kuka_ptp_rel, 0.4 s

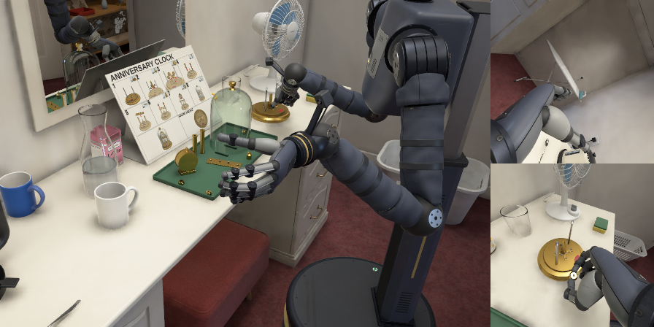R joints -11 10 1 126 -31 -105 111, 376 -377 74, 42 -9 -90, -35 -94 -6, 5, tips 18 32 106, 18 61 108, 6 43 67, -10 41 60, -22 40 55. L joints -10 24 33 130 -20 -52 138, 447 562 380, 97 20 12, 19 -98 10, 96, tips 15 12 123, 21 -106 124, 4 -106 125, -13 -107 122, -28 -104 102. Torso joints 728. Camera 373 1229 762, 5 -86 -51, -99 -9 5

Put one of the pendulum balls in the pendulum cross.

R: PTP_REL {A1 5.97, A2 -2.38, A3 4.94, A4 -5.53, A5 -3.62, A6 -6.29, A7 5.28}
R: GRIP(2.0)
L: PTP_REL {A1 -0.06, A2 -0.05, A3 0.03, A4 0.02, A5 -0.02, A6 0.06, A7 0.02}
